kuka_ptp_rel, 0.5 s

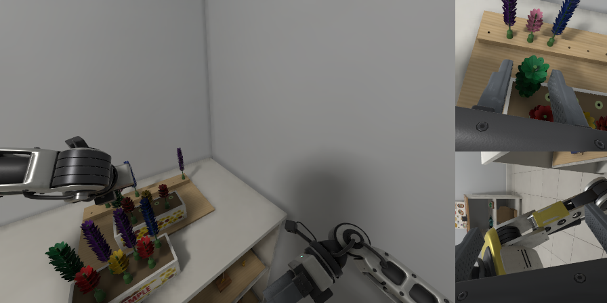R joints 7 43 -22 119 -75 82 -4, 270 -90 51, -30 85 -43, 50 -24 -83, 110. L joints 123 57 -123 129 -126 89 105, 463 304 188, 61 43 -66, 55 -83 -4, 40. Torso joints 354. Base. Camera 132 -2 458, 90 -2 -44, -3 -100 0

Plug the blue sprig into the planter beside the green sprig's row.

L: PTP_REL {A1 2.12, A2 -2.32, A3 4.92, A4 -12.74, A5 6.84, A6 -3.06, A7 -10.65}
L: GRIP(35.9)
